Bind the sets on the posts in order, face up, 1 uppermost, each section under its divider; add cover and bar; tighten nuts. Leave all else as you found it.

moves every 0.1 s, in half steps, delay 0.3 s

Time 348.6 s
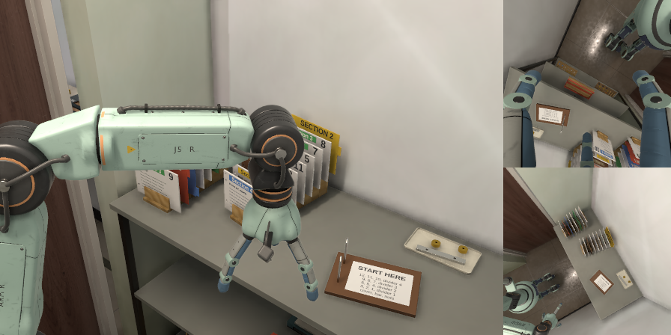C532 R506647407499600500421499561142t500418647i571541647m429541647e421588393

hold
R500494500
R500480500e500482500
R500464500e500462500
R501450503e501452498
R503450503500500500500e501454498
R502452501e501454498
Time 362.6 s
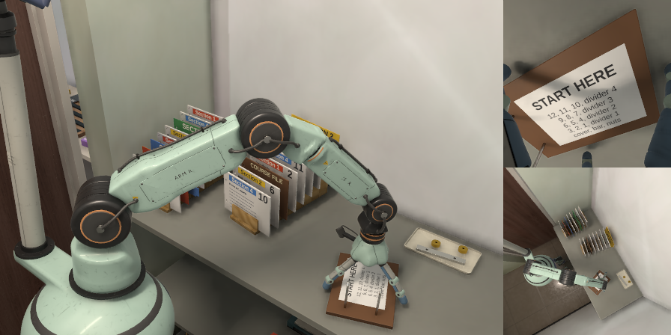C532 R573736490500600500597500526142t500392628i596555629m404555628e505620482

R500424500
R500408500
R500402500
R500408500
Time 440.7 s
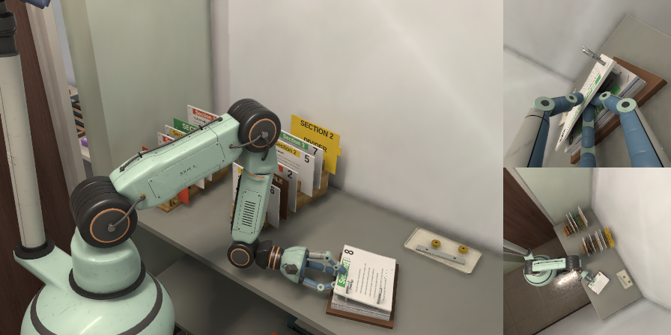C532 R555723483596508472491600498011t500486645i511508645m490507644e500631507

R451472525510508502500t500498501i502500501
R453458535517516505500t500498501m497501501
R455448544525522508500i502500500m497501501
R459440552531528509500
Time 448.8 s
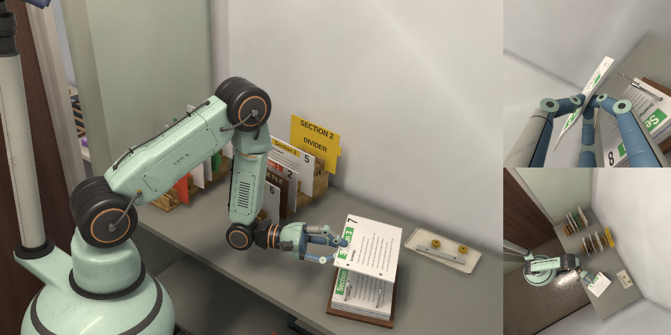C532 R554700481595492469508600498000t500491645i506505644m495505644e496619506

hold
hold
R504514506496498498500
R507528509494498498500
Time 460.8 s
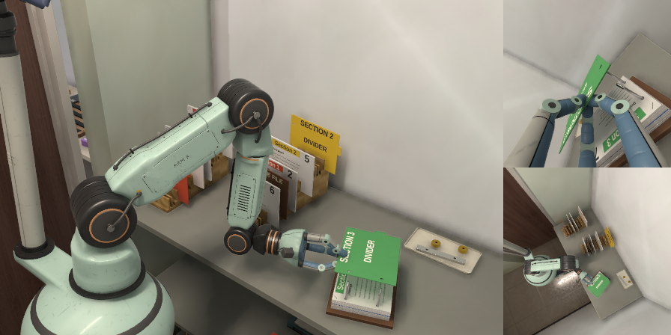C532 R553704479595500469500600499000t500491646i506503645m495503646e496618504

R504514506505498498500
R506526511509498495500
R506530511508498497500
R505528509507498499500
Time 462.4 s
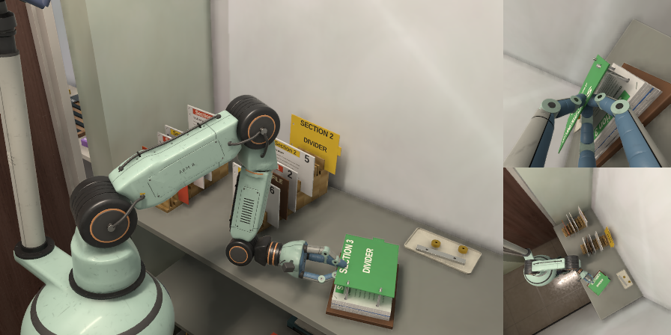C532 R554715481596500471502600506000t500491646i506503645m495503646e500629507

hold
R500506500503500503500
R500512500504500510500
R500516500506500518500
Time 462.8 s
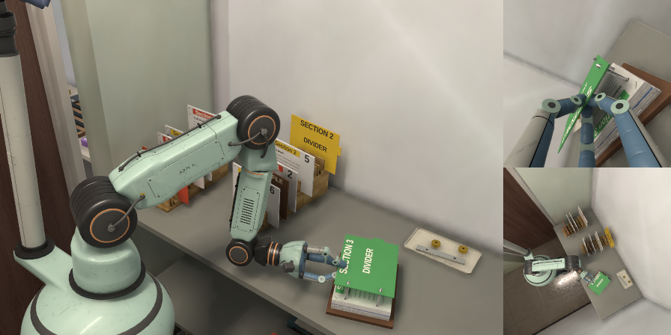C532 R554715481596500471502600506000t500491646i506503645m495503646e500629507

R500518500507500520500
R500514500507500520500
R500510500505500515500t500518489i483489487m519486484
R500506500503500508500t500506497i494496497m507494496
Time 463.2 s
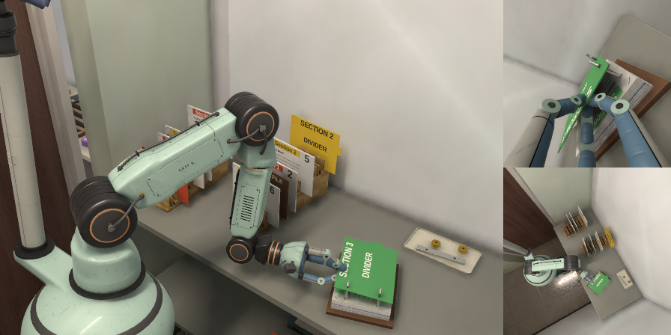C532 R554718482595511471491599510000t500491646i506503645m495503646e499625506

Rt500499500i501500500m499500500
Rt500497500i503501500m497501500
Rt500496499i504502499m496502499
Rt500493499i506504500m493504500
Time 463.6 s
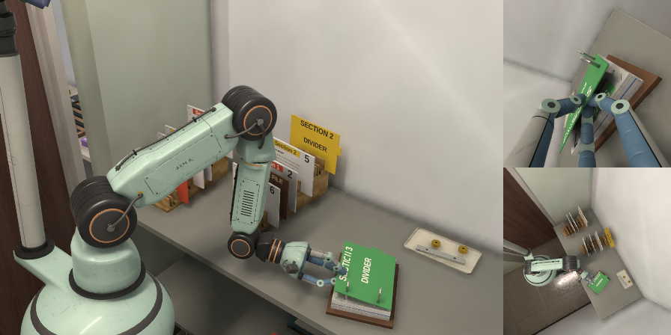C532 R554720481594519471484598513001t500489647i507504646m494504647e498622505

Ri506504501
Rt500498501m495503501
R499500502
R490500504
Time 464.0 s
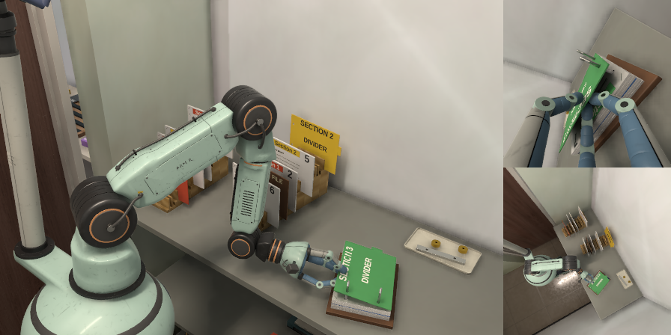C532 R554720481594519471484598513012t500484646i511506646m489506646e498622505

R478500506
R463492511
R453484515
R451476525506506502500
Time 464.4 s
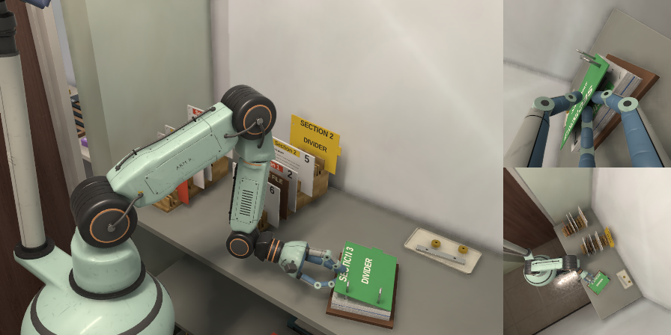C532 R552720482594519471484598513018t500483647i514508646m485508647e497622506

R455472531514514504500
R459466537519522506500
R461462542523526507500
R462458549529530508500
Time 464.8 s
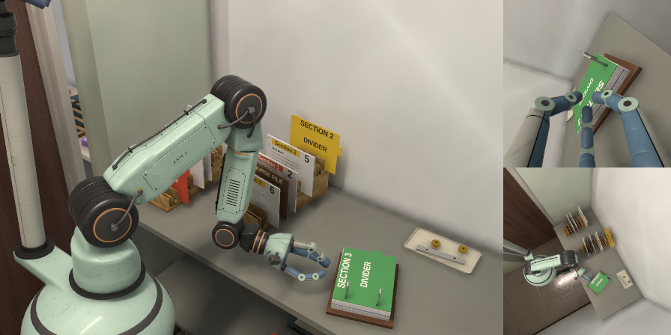C532 R543716486593521469484597516018t500483647i514508646m485508647e492618511

R464456554533534509500
R465456559537538511500
R467456564538540512500
R468456567538540512500
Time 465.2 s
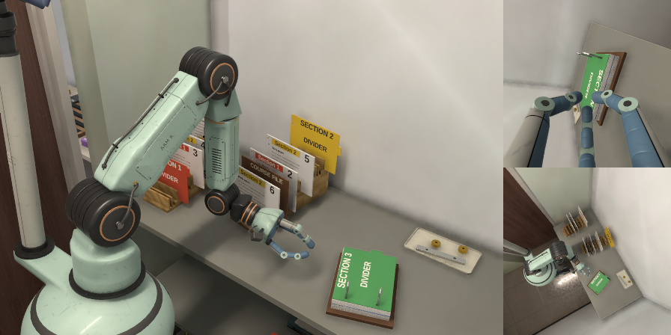C532 R534708495584533456484591538018t500483647i514508646m485508647e476604517

R469458569539538510500
R470462572537538509500
R471464575538540512500
R472466573538540512500
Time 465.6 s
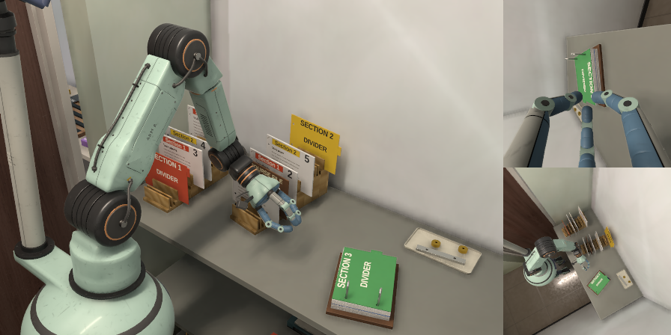C532 R525699509566553447492575565018t500483647i514508646m485508647e461589513

R472468573537540511500
R470474572537540511500
R471478570538540512500
R473482569539540510500
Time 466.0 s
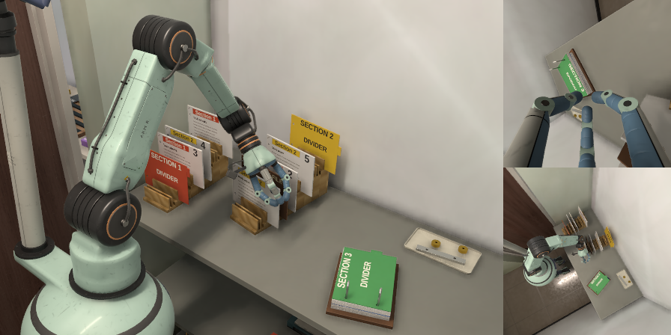C532 R517692524545573448510554584018t500483647i514508646m485508647e454584509

R475486565537540509500
R474490563538540512500
R475492559538538512500
R478496553537538511500
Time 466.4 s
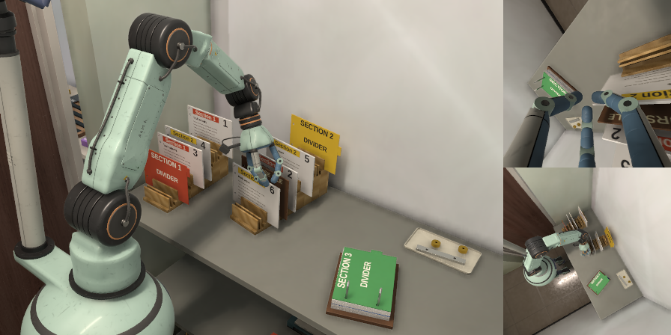C532 R509688540525588461533530589018t500483647i514508646m485508647e453582508

R480500548533536509500
R482504542531532509500
R485506537527528507500
R490508528522522505500
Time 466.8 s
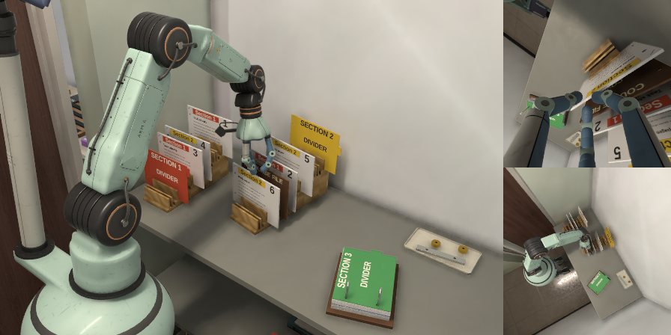C532 R502687555508598484559509580018t500483647i514508646m485508647e453581506

R493508521516518504500
R495506511509510504500
hold
hold
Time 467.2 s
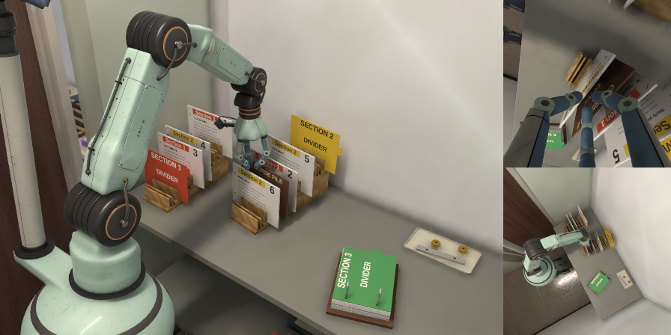C532 R500689562502600499571499570018t500483647i514508646m485508647e453581505

hold
R498522499504500495500
R496542498506502492500
R496542498
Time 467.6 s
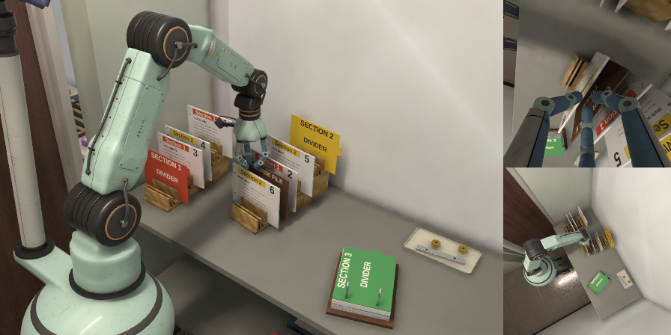C532 R499689563501600501573498568018t500483647i514508646m485508647e453581504

R500530500t500506500i496498500m505497500
R502516501
Rt500506500i496497500m505497500
Rt500504500i496497500
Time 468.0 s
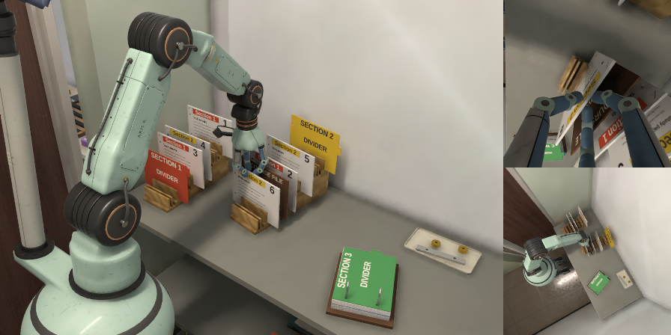C532 R499697563505600504573494568016t500484647i514508647m486508647e454582506

Rt500500499i496497500m500499499
Rt500507496i493496496m509494495
Rt500520488i479488484m524486483
Rt500530480i469482470m534480470
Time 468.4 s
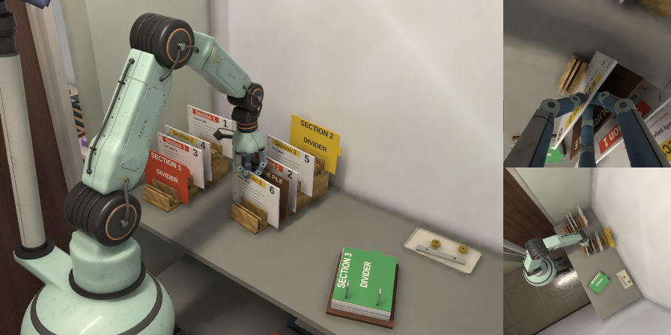C532 R499698563505600504573494568008t500488648i510506647m489507648e454582506

R500496500t500531477i468480467m532479468
R498480499i469479469m530479469
R499462497t500530478
R497440497i470479470
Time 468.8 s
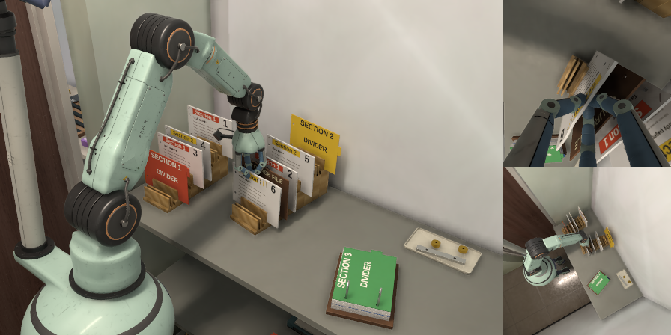C532 R499698563505600504573494568000t500491646i506505644m495505645e454582506

R498428495t500529479
R502430490494494500500
R507440483486490498500
R514450478478484495500t500530478i471478469m529478470
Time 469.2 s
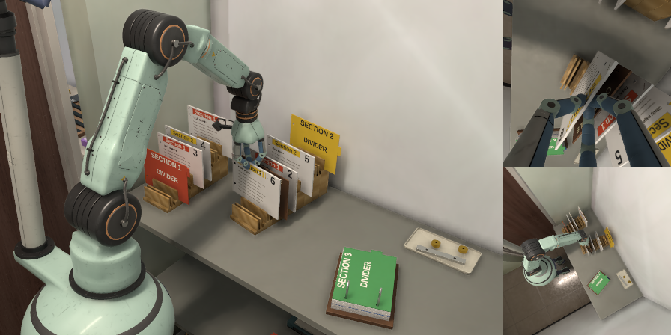C532 R498686562505600504573494568000t500491646i506506645m495505645e450578501

R519456469473480493500
R524466463466476492500
R529476456462472493500
R532484450460470492500
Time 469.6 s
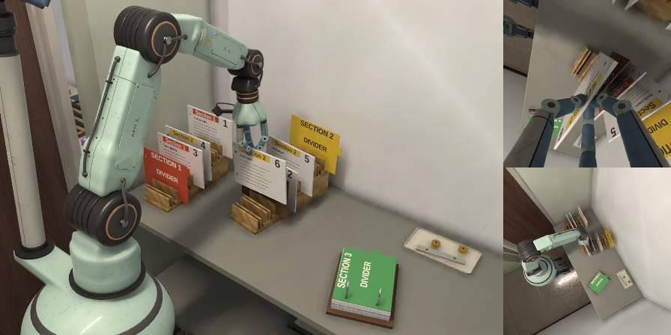C532 R501674556509599490565502576000t500491646i506505644m495505645e448577499

R535490447458470491500
R537500442454468490500
R542506437454466490500i471477469m528477470
R543510433454466491500
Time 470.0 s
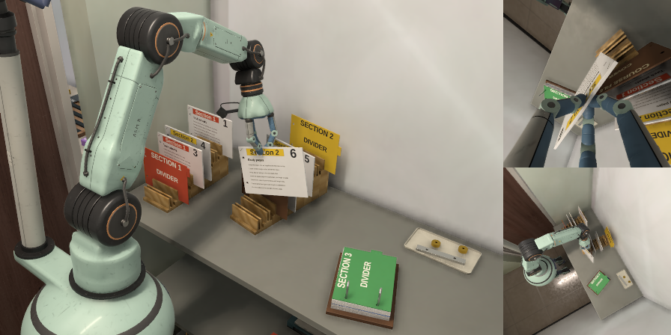C532 R509669545519592465548522585000t500491646i506505644m495505645e449578502

R544516432456468490500
R546524431456468490500
R547526429456466490500i472477470m528477471
R546532426454466490500
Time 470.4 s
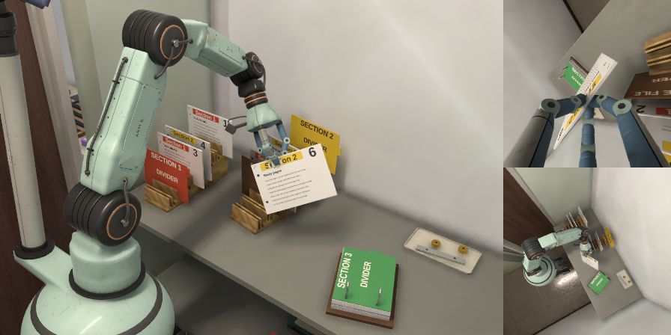C532 R519671530537574444529548583000t500491646i506505644m495505645e451580505

R545534428456468490500
R545538428456466490500
R545542428456466490500m527477472
R543544429456466492500
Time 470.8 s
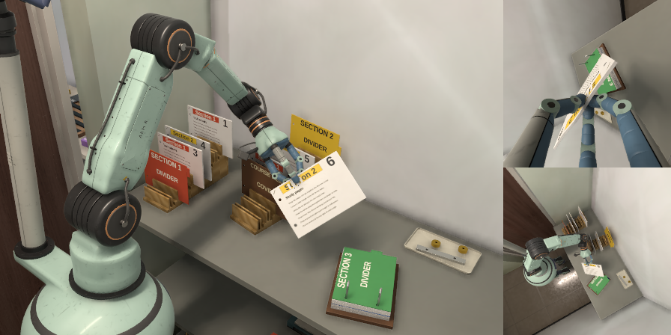C532 R529675516555553435516569571000t500491646i506505644m495505645e454582506

R542544431456468492500
R539546434456468490500
R535546437458468491500
R533546442460468492500i473476470m526477472
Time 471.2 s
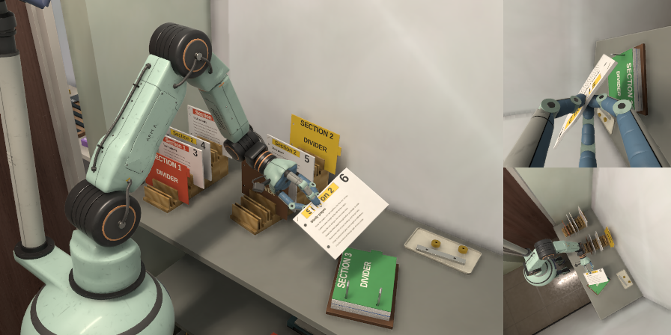C532 R540683501574527438507588547000t500491646i506505644m495505645e463588510

R531548448462470493500
R526546454464474493500
R521542461470478494500t500530477m525476473
R516540468476482494500
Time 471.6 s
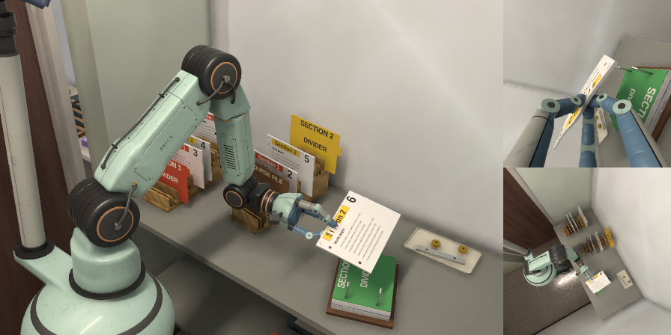C532 R549692488589502455506599516000t500491646i506505644m495505645e483605511

R510538476482486497500
R505534487490492498500
R502528496t500529479i476477474m522478477
R500514500t500524485i482480482m516481485
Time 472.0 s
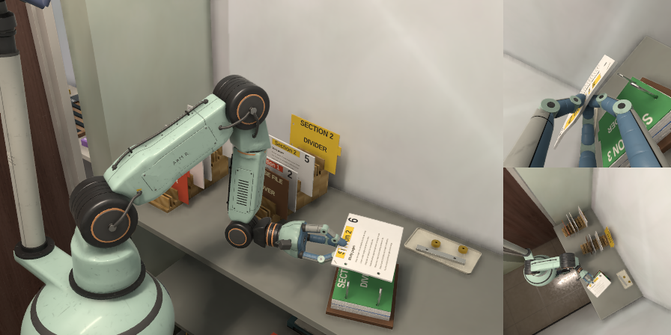C532 R553701481594491468509600498000t500491646i506505644m495505645e496620506

R500504500t500523485i483480483m514481486
hold
Rt500526482
R502502501
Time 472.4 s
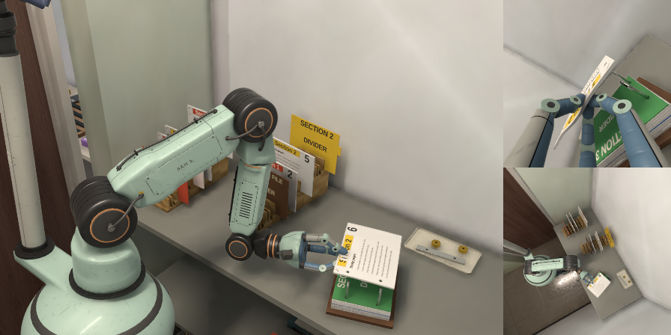C532 R554704481595490470509600497000t500491646i506505645m495505645e498624506

R504514506498496499500
R505528509496494498500
R505534509496496498500
R504530506496496498500
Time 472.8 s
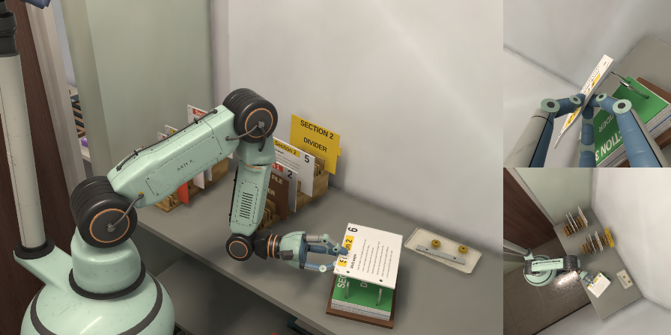C532 R554705481595490470509600497000t500490646i506504645m494504645e498624506

R501524503i484480483m513481486
R500520500
R500514500
R500508500
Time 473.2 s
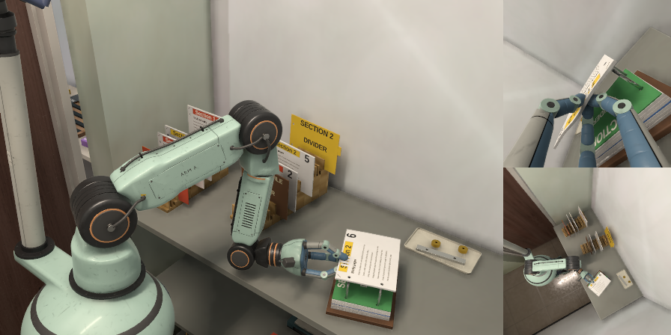C532 R555712483596488474511599494000t500490646i506504645m494504645e502633507

R500506500
R500506500t501526483m512481488
R500506500
R500504500
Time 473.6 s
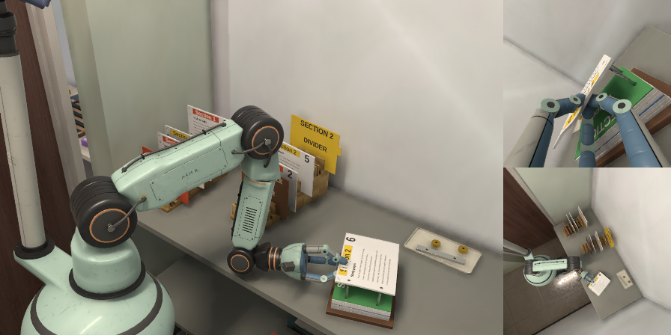C532 R555714483596488474511599494000t500490646i506504645m494504645e502636507

R500504500t501527482i485479484
hold
R500500500
hold
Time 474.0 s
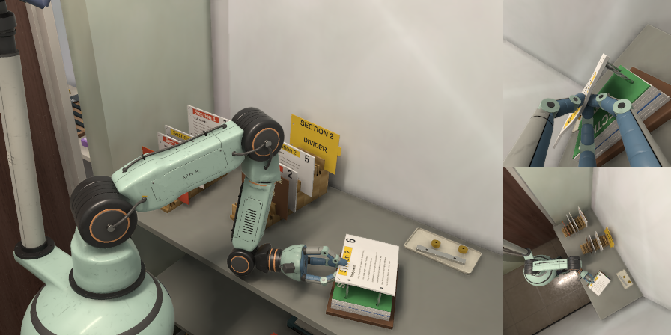C532 R555715483596488474511599494001t500490646i506504645m494504645e503637507

R500498500502500501500t501526483m511481488
R499496502510500498500
R501494503516502494500
R501492503518502494500t501527482m511480488
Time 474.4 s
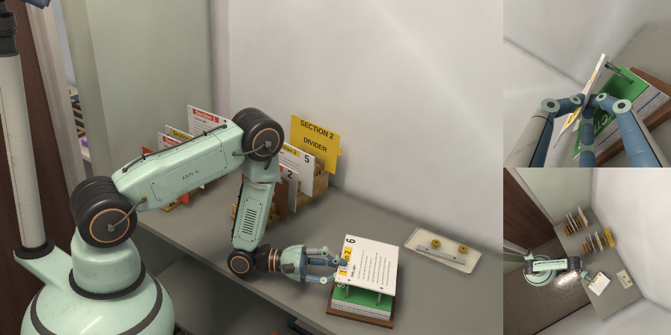C532 R555715483596489474510599495001t500490646i506504645m494504645e502636507

R499492502518500494500
R497496501510500496500
Rt501526482
R501500503
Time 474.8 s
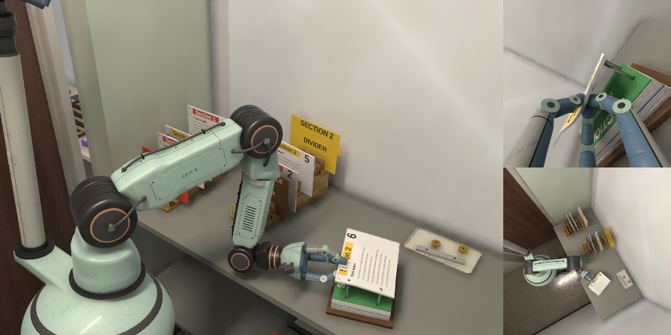C532 R555714483595488472515599507001t500490646i507504645m494504645e501635508

hold
R502500501
R501500498
hold
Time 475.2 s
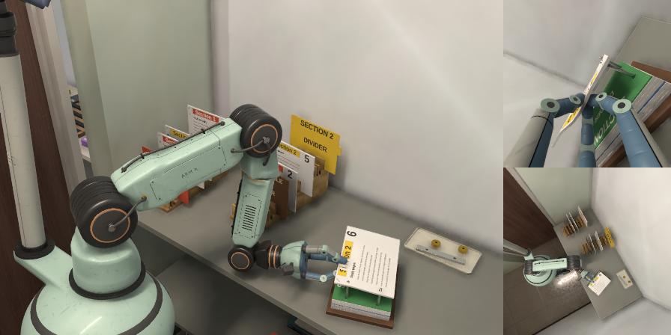C532 R555714483595488471515598508001t500490646i507504645m494504645e501635508

R499502497
R498502499
hold
R499500502
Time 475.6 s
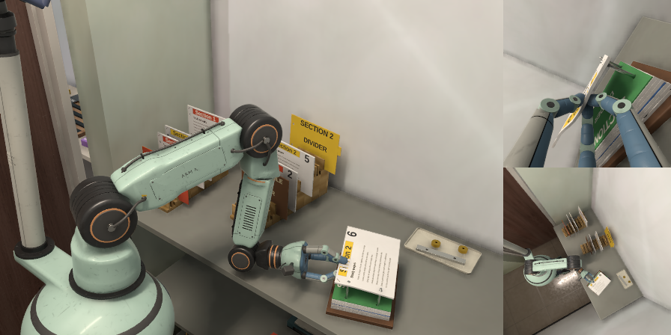C532 R555714483595488471515598508001t500490646i507504645m494504645e501635508

hold
Rt501527481
hold
R500500500
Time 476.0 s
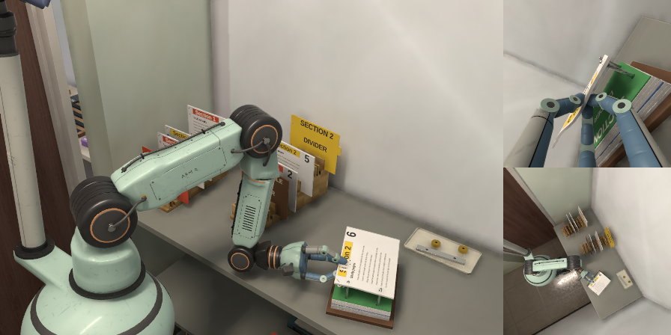C532 R555714483595488471515598508001t500490646i507504645m494504645e501635508

R500504500502500505500
R500510500504500512500
R500514500506500518500t501526482
R500516500507500520500
R498514499506500518500t501527481m510481488
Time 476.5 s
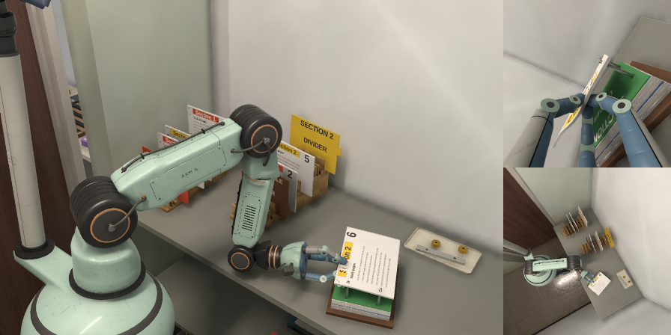C532 R555715483595491471512599509001t500490646i507504645m494504645e501634508

R500512500505500513500t501521487i486488489m511489492
Rt500508496i496494497m503495498
Rt500499500i501500500m499500500
Rt500497500i503501500m497501500
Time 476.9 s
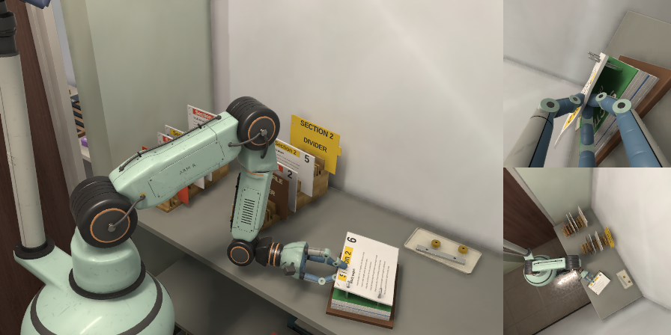C532 R555718483596503471501599513001t500490646i507504645m494504645e500630508

Rt500496500i504502500m495502500
Rt500495499i505503500m492503500
Ri505502501m491503501
Rt500499500i504502501m495502501
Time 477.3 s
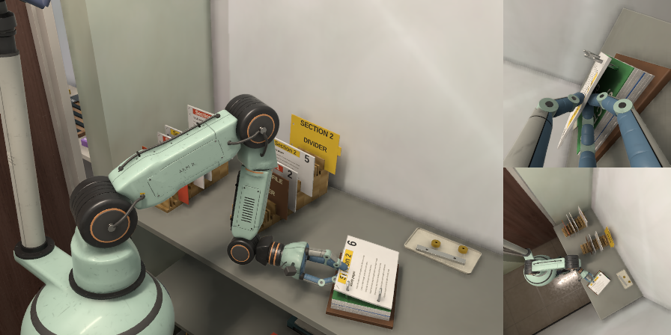C532 R555719483596507471498599514006t500486647i509505645m493506645e499628507

R497500501
R488500504i502501501
R477498508
R465492511
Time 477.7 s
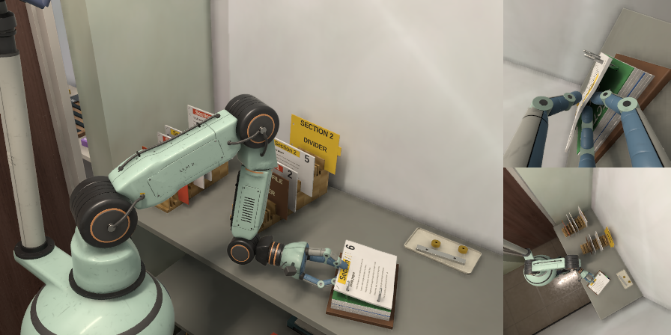C532 R555719483596506471498599514018t500483646i513508646m485509646e499628508

R454484516502502501500
R452478526506506502500
R456470532514512504500
R464464539521520507500
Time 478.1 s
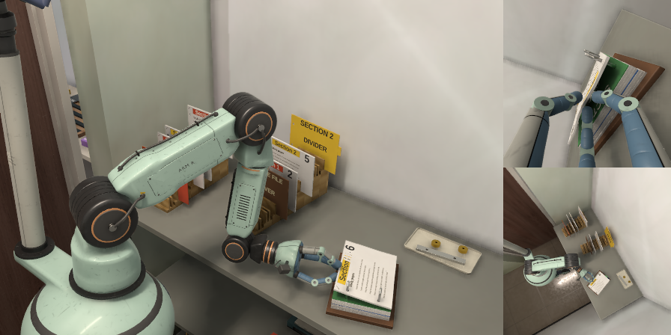C532 R549718485596507471497599515018t500483647i515508647m485509646e496627512

R469460548525526508500
R472454556528530510500
R476452563535532510500
R480450568538534512500
